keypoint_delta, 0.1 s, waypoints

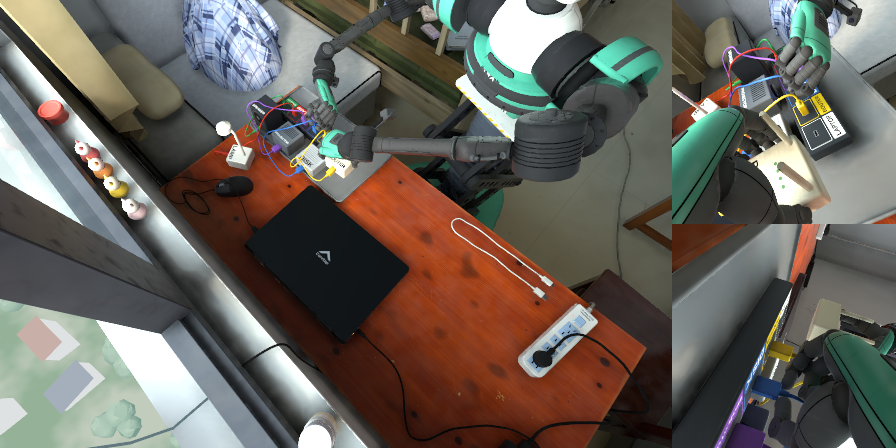R -100 817 684, -62 43 -66, 72 -2 -70, 1, tips 17 35 106, 19 58 108, 7 44 70, -10 40 62, -22 39 56. L -3 769 547, 12 99 12, 72 0 -69, 63, tips 15 -8 124, 21 -86 125, 4 -86 125, -12 -85 122, -27 -85 110. Base. Camera 878, -3 91 41, 100 3 0

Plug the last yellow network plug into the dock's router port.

R500496500497499504504499497t501498501i499503500m500500504r500500503l501500502 L500499500489501510510501490t503440477i500535493m501518496r501509499l501502500 B500500500
